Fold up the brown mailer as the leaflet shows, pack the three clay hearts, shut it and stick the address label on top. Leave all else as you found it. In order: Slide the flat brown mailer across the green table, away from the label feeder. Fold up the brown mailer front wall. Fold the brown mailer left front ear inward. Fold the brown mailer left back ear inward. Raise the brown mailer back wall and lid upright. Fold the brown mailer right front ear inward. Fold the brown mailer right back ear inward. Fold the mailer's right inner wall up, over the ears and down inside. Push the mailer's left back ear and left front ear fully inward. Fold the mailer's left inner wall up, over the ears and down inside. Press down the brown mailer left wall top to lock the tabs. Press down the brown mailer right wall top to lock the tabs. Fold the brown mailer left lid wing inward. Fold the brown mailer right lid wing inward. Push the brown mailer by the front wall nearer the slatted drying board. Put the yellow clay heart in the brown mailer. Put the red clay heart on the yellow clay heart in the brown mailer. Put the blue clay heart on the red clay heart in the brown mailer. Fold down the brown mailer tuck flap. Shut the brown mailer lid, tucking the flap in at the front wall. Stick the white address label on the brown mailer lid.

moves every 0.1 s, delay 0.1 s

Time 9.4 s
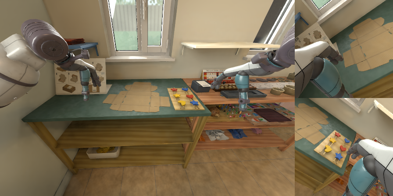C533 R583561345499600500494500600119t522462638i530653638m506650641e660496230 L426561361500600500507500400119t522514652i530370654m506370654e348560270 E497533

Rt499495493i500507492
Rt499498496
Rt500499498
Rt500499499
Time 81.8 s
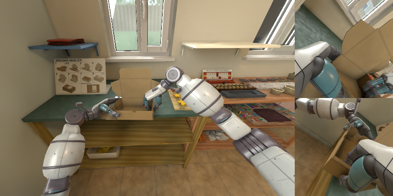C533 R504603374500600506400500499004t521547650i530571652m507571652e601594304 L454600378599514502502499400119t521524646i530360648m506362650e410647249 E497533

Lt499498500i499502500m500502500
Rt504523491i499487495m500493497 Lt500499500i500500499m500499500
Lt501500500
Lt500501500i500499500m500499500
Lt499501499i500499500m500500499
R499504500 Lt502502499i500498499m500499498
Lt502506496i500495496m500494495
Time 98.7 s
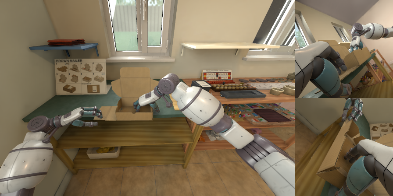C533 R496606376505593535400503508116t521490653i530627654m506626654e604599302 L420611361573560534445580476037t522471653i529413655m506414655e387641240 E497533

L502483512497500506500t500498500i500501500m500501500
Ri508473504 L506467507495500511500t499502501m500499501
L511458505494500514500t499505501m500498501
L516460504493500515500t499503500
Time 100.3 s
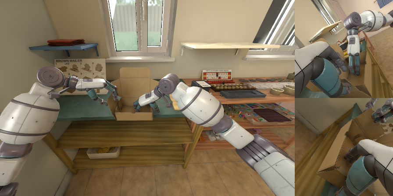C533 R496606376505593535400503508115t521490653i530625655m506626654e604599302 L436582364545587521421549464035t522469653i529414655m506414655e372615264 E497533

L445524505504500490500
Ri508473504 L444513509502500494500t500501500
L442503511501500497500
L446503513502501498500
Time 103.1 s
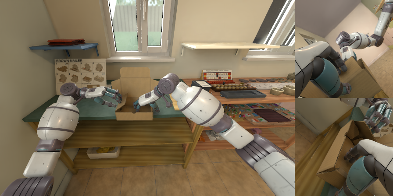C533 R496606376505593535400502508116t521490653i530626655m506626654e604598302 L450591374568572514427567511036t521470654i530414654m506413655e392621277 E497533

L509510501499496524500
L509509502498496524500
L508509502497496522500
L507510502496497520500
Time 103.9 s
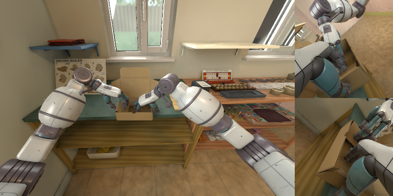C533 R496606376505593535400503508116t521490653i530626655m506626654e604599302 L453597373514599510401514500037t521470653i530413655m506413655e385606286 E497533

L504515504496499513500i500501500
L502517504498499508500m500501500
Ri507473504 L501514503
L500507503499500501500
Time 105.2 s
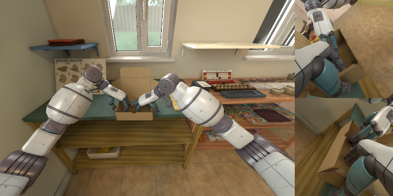C533 R496606376505593535400502508115t521490653i530625655m506626654e604598302 L452603374500600506400500499018t522461651i530423652m506422652e385603288 E497533

L501502503i500513496m500506499
L501502503i499512496m500505499
Ri507478503 L500502503500500500500t502478491i499512496m500505499
Rt501500500i507479503 L500502503t502478492i500511497m500505499
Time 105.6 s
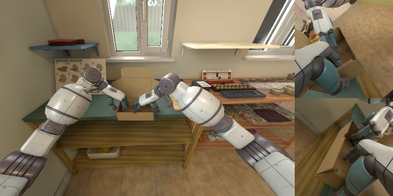C533 R496605376505593535400502507115t521490653i530622656m506626654e604598302 L451603374500600506400500499004t522453650i529429651m506427651e385603287 E497533

Ri507480503 L500503503i500512497
Lt502478492i500513496m501506499
Ri508481503 L499504503t502477491i500515495m501508498
Ri508482503 L498505504t502476490m500509497
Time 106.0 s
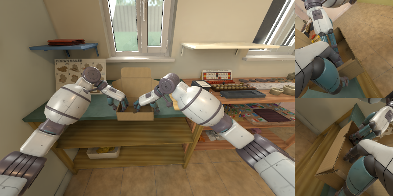C533 R496606376505593535400503507115t522490653i530622656m506626654e604598302 L451603374500600506400500499004t522452651i530429652m506428652e385603287 E497533

L497506504i499516494
Ri508483503 L497506503
hold
Ri508483503 L497506504
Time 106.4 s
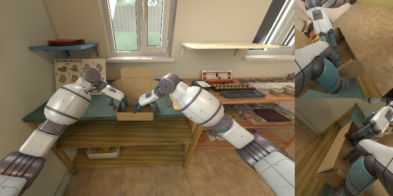C533 R496606376505593535400503508115t522490653i530624655m506626654e604598302 L450603374500600506400500499003t522452651i529428653m505428653e384603287 E497533

Ri508484503 Lt502476491m501510496
hold
R501525502i508485503 Lt501479492i500515495
R501519502498498490500 Lt501482493i501514495m501509496
R500511503498498493500i508485503 Lt500484494i501513496
R499502502498498495500i508486503 Lt500485495i500512496
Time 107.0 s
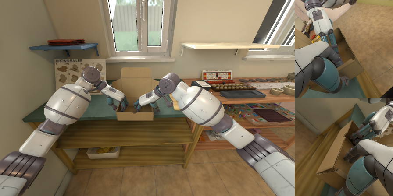C533 R496605376504594535400502507115t522490653i531623655m506626654e604598301 L450603374500600506400500499004t522452651i530428653m506427653e384603287 E497533

R499490501499498495500 Lt499487495i499511496m500508496
R500474501499497495500i505491501 L496507504i499510496
R501457502499498497500i498505499 L497507504500499500500i500509497
R502449503496501502500i495513497 L498506506500498500500t499487496i500508497
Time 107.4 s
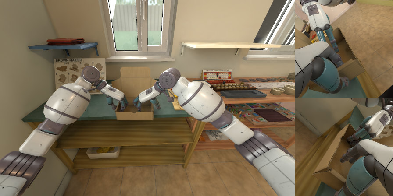C533 R497592375505594534400504505111t522490653i537615657m506626654e602593305 L450603374501600506400501498004t522453651i530429653m505428652e384603287 E497533

R502453506491505506500i494513497 L499506507500497501500
R501470510486509511500i495508498e494489508 L500506509500497501500
R500488511482512514500 L500506509500498500500t499487496
R500499509481514516500i498501500 L499507507500498500500i500507498
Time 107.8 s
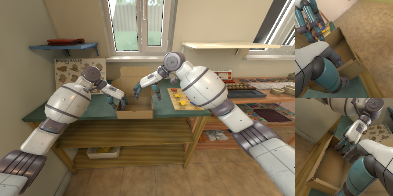C533 R496581377495598517402492516116t522490653i531626655m506626654e600588309 L450603377500600506400500495004t522453652i530429653m505428652e385602288 E497533

R500502507481514516500 L500506505
R499502504481515516500 Lt499488496
R499502501481516516500
R499502500481516516500
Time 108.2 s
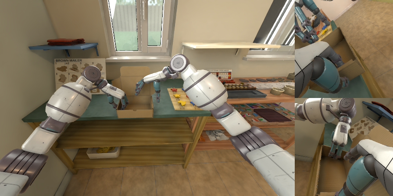C533 R495581378473596492411478541116t522490653i530626655m506626654e599595305 L450603378500600506400500494004t522453652i530429653m505428652e385602288 E497533

R500503499481516516500
R499503499481516516500
R497503499481516516500
R495502500481515516500 Lm501508496
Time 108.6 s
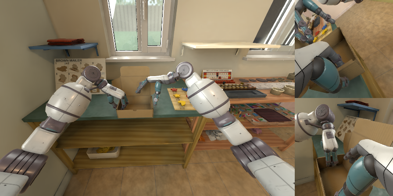C533 R494580376448582476429475566116t522490653i530626655m506626654e600604299 L450603378500600506400500494004t522453652i530429653m505428652e385602288 E497533

R492501500481515516500
R489501499480516516500
R487500498480516516500
R486501499481516516500
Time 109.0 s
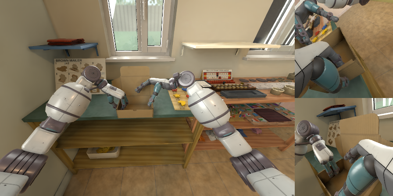C533 R489579376426560470451483586116t522490653i530626655m506626654e598614292 L450603378500600506400500494004t522453652i530429653m506428652e385602288 E497533

R486500499481516516500
R485501498481516516500
R485500498481516516500
R484500497481516516500
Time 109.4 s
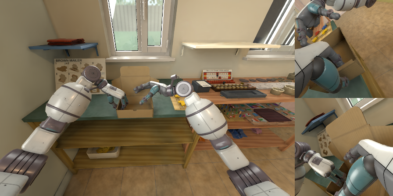C533 R483577375409533476474500597116t522490653i530626655m506626654e594625285 L450603378500600506400500494004t522453652i530429653m506428652e385602288 E497533

R483500497481515516500
R476501497482514514500 Lt498489496i499506498
R467503499484513513500
R459505501490509508500
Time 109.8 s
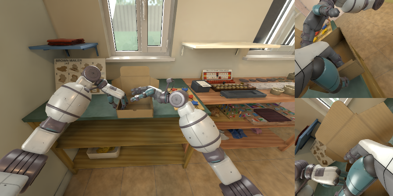C533 R471576374401506491493524597116t522490653i530626655m506626654e582635278 L450603378500600506400500494004t521453652i529429653m506428652e385602288 E497533

R455509502
R453508504499501500500
R456509504e475498510
R472506503500500500500e490496508
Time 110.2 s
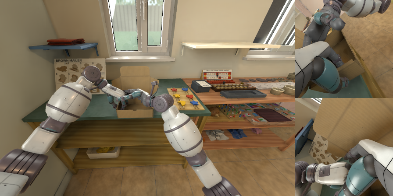C533 R454579375400505493494526596116t522490653i530626655m506626654e568637280 L450603378500600506400500494004t521453652i529429653m506428652e386602288 E497533

R490503502e499497504
hold
R501501501
hold
hold
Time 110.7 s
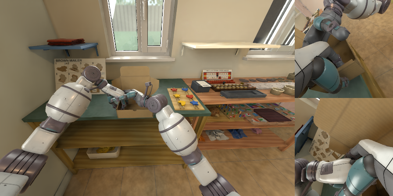C533 R452579375400505493494526596116t522490653i530626655m506626654e568637281 L450603378500600506400500494004t521453652i529429653m506428652e385602288 E497533

R500501502
R500502502
hold
hold
hold
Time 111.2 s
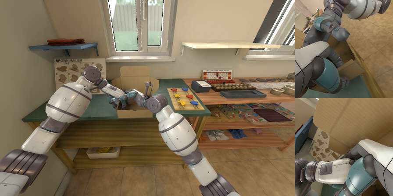C533 R452580375400505493494526596116t522490653i530626655m506626654e568637281 L450603378500600506400500494004t521453652i529429653m506428652e385602288 E497533

R499509503499501500500
R498517504498502500500 L499507501
R498521503495502500500 L499508501
R499519502494501500500 L499509501
R499523502492500499500 L500511502
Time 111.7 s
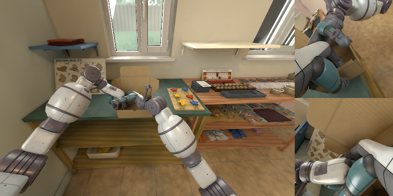C533 R451584377400504495496528596115t522490653i530626655m511625655e567639279 L450603378500600506400500494004t521453652i529429653m506428652e385602288 E497533

R498527502490499499500m493503500 L500512502499500500500
R498531502488499499500m489504500
R498534503486500499500m486504500
R498533503m482505499
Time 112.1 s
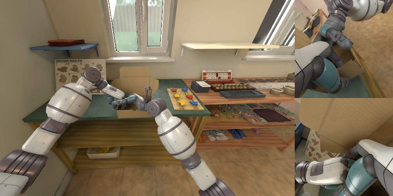C533 R451587377400504495496531595114t522490653i534625655m519623654e566640278 L449604379500600506400500494004t520453652i529429653m506428652e385603289 E497533

R497532503487499498500i498502499m479506499
Ri498502499m476507499 Lt501488497m501509496
Ri498502499m473507499
Ri498502499m470507499 Lt501491498i500504499m500506497
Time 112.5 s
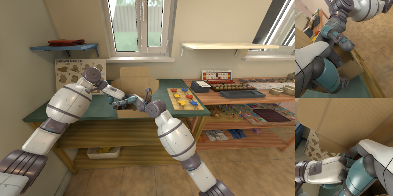C533 R451588377400504495496530595113t522490653i536624655m521623654e566640278 L449604379500600507400500494004t520453652i529429653m506429652e385603289 E497533

R498531504484499498500m467507499 Lt500497499i500501500m500502499
R498532505483499498500i498502499m465507499 Lt500500499i500499500m500499500
R497532505m462506499 L499510503t500500499m500499500
Rm459506498 Lt501500500i500499500m500499500
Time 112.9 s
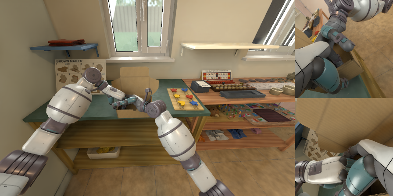C533 R451588377400504495496531595113t522490653i539622655m525623654e566640278 L450605378499600506400500494008t519455652i529428653m506427652e385603289 E497533

Rm458506498 Lt501501500i500499500m500499500
Ri496504499m457507498 Lt501503500i500497500m500497500
Lt501509501i500492501m500492501
Ri497504500m456507498 Lt501514501i500487501m500488502
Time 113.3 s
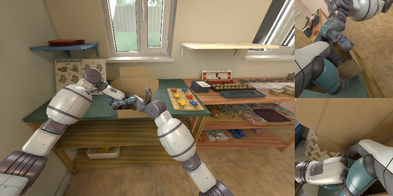C533 R451588377400504495496531595113t522490653i540623655m525623654e566641278 L450606378499600506400500494015t520459652i529424653m506423652e385603288 E497533

Lt501514501i500487501m500488502
hold
Rm454507497
Ri497502499
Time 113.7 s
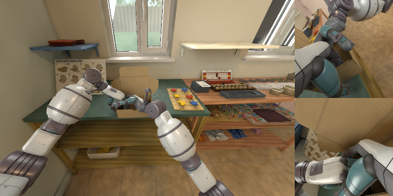C533 R451588377400504495496531595114t522490653i541624655m526623654e566641278 L450606378500600506400500494041t521472653i529411654m506412654e385603288 E497533

L499505505m500499500
L498506506
Rm453508497
hold
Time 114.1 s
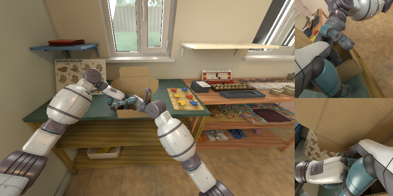C533 R451588377400504495496531595113t522490653i541623655m526624654e566641278 L449606379500600506400500494042t521473653i529411654m506411654e385603288 E497533

Ri498503499
Rm453508496
R498528506486498498500m452508496
R498521506489498498500i498503500 L498502504
R498513506492499499500 L498500504499499500500
R498506506494499499500 L499498504
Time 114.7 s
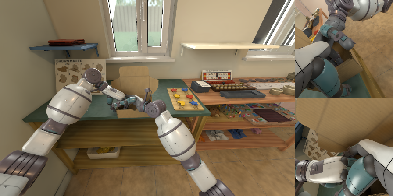C533 R451588376400505494496528596115t522490653i540626655m522624654e567640278 L449605378499600506400500493042t521473653i529411654m506411654e385603288 E497533

R498500505496499499500i498500500 L499497503500499500500
R499497505498499499500i497500500m463507496e503494508 L499497502
R499496504498499500500i496500499m472506495 L499498501
R499492504496499500500i495500500m482505496
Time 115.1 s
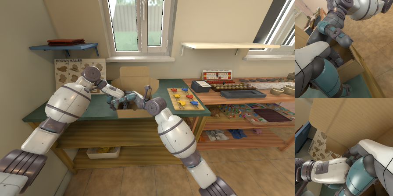C533 R451581377400505494495521598116t522490653i537625655m493627653e568638280 L449603378499600506400500492042t521473653i529411654m506411654e385602288 E497533

R499489503i496501500m490505497
R500492501i497500500m496505498
R501496500497500500500m501502500
Ri498500500m512496503 L500500500
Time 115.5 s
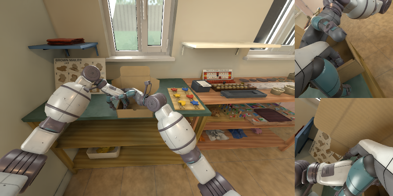C533 R451578377400505493495525597119t522490653i532626655m488632651e567636282 L449603378499600506400500492042t521473653i529411654m506411654e385602287 E497533

Rm516495503
Rm513495502
Rm507497501
L500500499
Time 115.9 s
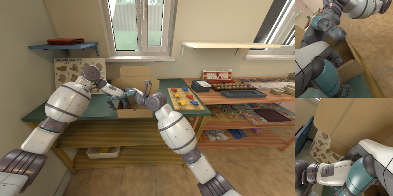C533 R451578377400505493495526597117t522490653i531626655m503627654e567636282 L449603378499600506400500492042t521473653i529411654m506411654e385602287 E497533

Ri499500500m502500500 L501499497
R499500499 L501499496
Rm501500500
L500500500
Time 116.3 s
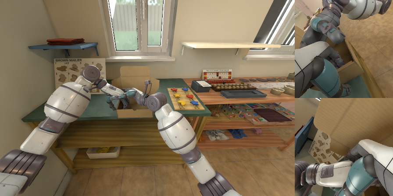C533 R451578376400505493495526596116t522490653i530626655m505626654e566636282 L449602377499600506400500492042t521473653i529411654m506411654e385602287 E497533

hold
hold
R526497499500501500500t500503500m500498500 Lt501503500i501497500m500497500
R551493498500502500500t500507500i500496500m500494500 Lt501506500i501494500m500494500
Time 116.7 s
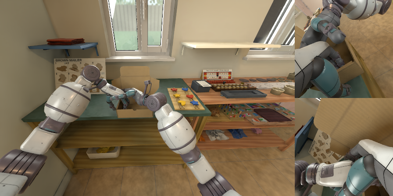C533 R454577376400505494495526596115t522491653i530626655m506626654e569636281 L450602377500600506400500492043t521474653i530410654m506410654e385602287 E497533

R565493497503499498500t499509500i500493500m500491500 Lt500509500i500491500m500491500
R561497497507494495500t499510500i500491499m500490500 L501497499t500511500i500490500m500490500
R546501500512488491500t499510500i500491499m500489500 L499484500t500511500i500489500m500489500
R530502503516483488500t500511500i500490500m500489500 L499470500499499500500t500511500i500489500m500489500
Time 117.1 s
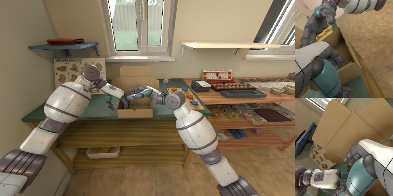C533 R479576375402515485488514598088t521505653i530613654m506612654e590631279 L449598377499600506400500492071t521487653i530396654m506396654e385601288 E497533

R521501505518480487500t500511500i500490500m500489500 L500462501497497498500t500511500i500489500m500489500
R518502505519480486500t500511500i500490500m500489500 L501463501494494495500t500511500i500490500m500489500
R516502505519480486500t500511500i500490500m500489500 L502473502489489490500t500511500i500490500m500489500
R515501504519481486500t500510500i500489500m500489500 L503485502484484486500t500511500i500490500m500489500
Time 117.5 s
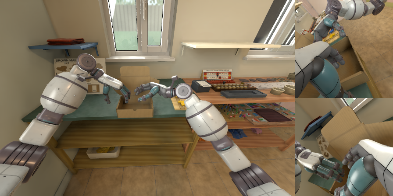C533 R485578376412537469465495593064t521517653i530602654m506599654e598620288 L450585377507600498402506483096t521500653i530384655m506383654e386595293 E497533

R515502504519481486500t500509500i500489500m500490500 L503494502482482485500t500511500i500490500m500490500
R515502503519481486500t500509500i500489500m500490500 L503497501482482485500
R515501503519481485500t500509500i500489500m500490500 L503498501482482485500
R514501502519481485500t500509500i500495500m500495500 L503498501482481484500
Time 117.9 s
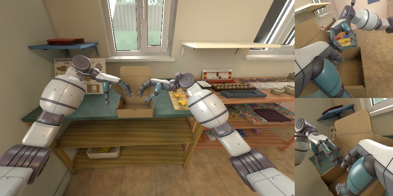C533 R493580377435566462436480574036t521529653i530586655m506584654e599609296 L453582377535591476415520452116t521510653i530374655m506374654e388600290 E497533

R511501502519481486500t500503500i500495500m500496500 L503499500482481484500
R509502501519481486500t500503500i500497500 L503500499482482484500
R507501501519481486500t501504499i500495499m500497499 L505499499482482485500
R506501500519481485500t500501500i500499500m500499500 L507499499482482485500
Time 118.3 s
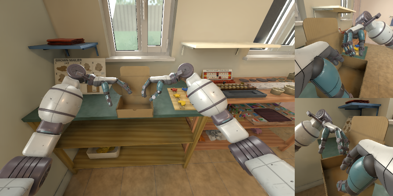C533 R498582378456584467417477551028t521533653i530582654m506582654e597599303 L456581376558575468433521429116t521510653i530374655m506374654e389610284 E497533

R505501500519481485500t500503500i500498500m500499500 L512498499482482484500
R505501500519481486500t501508498i500495499m500498499 L515499499482482484500
R506501500519481486500t500499500i500501500m500501500 L518499498482481485500
R506503499519481486500 L520499497482481485500
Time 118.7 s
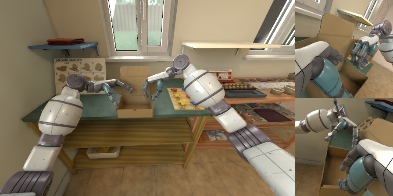C533 R501583379485598488402487517024t522537652i530580654m506581654e596590309 L463579376583548471462510408116t521510653i530374655m506374654e392621276 E497533

R506510498518482486500i500503501 L521498497482482484500
R505520498516484488500 L520498497482482484500
R503530499510490492500 L521498497482482484500
R501536500 L523499497482482485500
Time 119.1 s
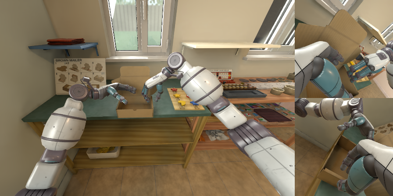C533 R504593379500600506400500497028t521533653i530582655m506582654e597588310 L473577376597521486488491401116t521510653i530374655m506374654e398632267 E497533

R500536500 L529500498483483486500
R500531500 L536502500485485487500
R500517500 L542504502491490491500
R500506500 L546506505
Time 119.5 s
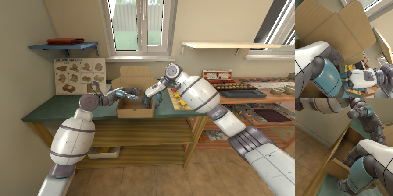C533 R504603379500600505400500497028t521533653i530582655m506582654e597594306 L488577377600505502503475403116t521510653i530374655m506374654e409640261 E497533

L546507507
L543507507e519500509
L528505504e507498506
hold
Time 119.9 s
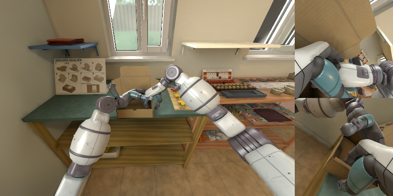C533 R503603379500600505400500497028t521533653i530582655m506582654e597594306 L502580379600505502503475403116t521510653i530374655m506374654e417641264 E497533

hold
hold
hold
hold
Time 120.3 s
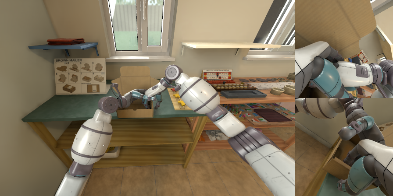C533 R504603379500600505400500497028t521533653i530582655m506582654e598594306 L502580379600505502503475403116t521510653i530374655m506374654e417641264 E497533

L500500500
R501499500 L500499500
hold
hold
R500500500500499500500
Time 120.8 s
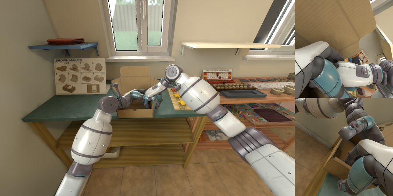C533 R504603379500600505400500497028t521533653i530582655m506582654e598594306 L502580379600505502503475403116t521510653i530374655m506374654e417641265 E497533

hold
R499500499t500504500i500496500m500497500
Rt500505500i500495500m500496500
R499500499t500505500i500494500m500496500
